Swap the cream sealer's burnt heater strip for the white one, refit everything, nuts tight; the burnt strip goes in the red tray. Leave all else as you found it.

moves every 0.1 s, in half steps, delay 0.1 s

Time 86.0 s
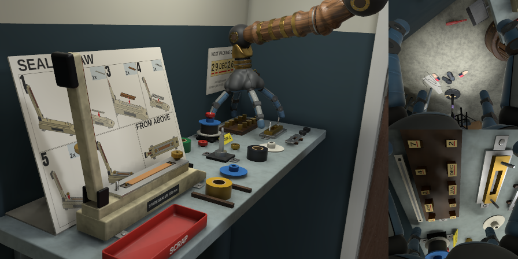C515 R552585585513599491523488403195t500370666i629500666m500629666r371500666e613482520 L428521348500600500530500595195t500610679i610500679m500390679r390500679e517458401

R503498497i501500500
R506506495
R510512493t500502501i500500501
R508510494t500505503i495500503m500495503r505500503
R503504497t500502501i498500501m500498501r502500501
Rt500504503i496500502m500494504r506500504
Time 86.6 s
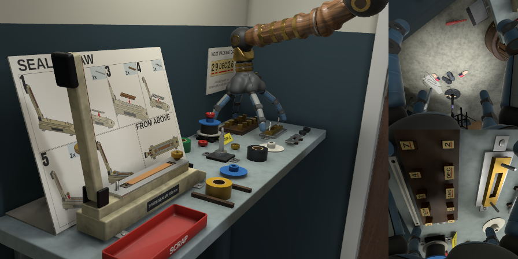C515 R554588584513599491523488403195t500373667i628500667m500627667r373500667e613483519 L428521348500600500530500595195t500610679i610500679m500390679r390500679e517459401

R501498497t500499500i501500500m500501500r499500500
Rt500501501i498500501m500499501r501500501
Rt500502500i496500502m500498501r503500501
Rt500506503i490500505m500491504r509500504
R499496498t500511505i482500507m500483507r517500507
R497496499t500511506i483500507m500484507r517500507
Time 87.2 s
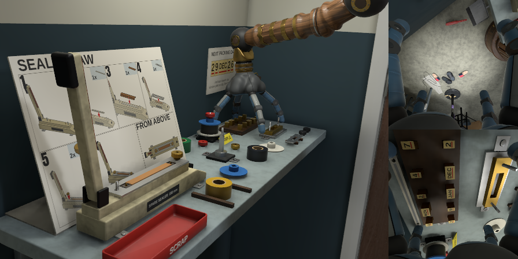C515 R553588584513599492523489403195t500376669i620500671m500620671r379501670e613483519 L428521348500600500530500595195t500610679i610500679m500390679r390500679e517458401

R496498500t500505503i496500502m500496502r506498503
R496498500499498498500t500511506i495500504m500494504r512497506
R496498500t500509505i499500502m500499502r508496505
R496498500t500505504i504500500m500503500r503496503
R497500499t500502502i509500497m500509498r499496501
